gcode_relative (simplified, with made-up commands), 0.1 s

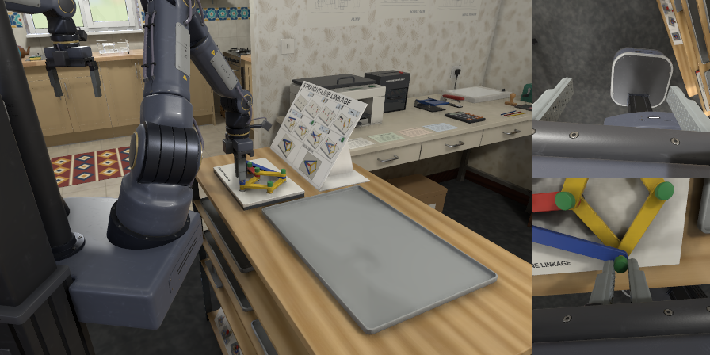R 432 -256 79, 0 0 -100, -84 -54 0, 15. L 402 192 326, 0 0 -100, 0 -100 0, 110. Base. Camera -544 -484 536, 89 14 -42, 14 -99 -2

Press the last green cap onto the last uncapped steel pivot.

T1 G91 G1 X-0.4 Y0.4 Z-4.5 A0.0 B0.0 C0.0 S0.0
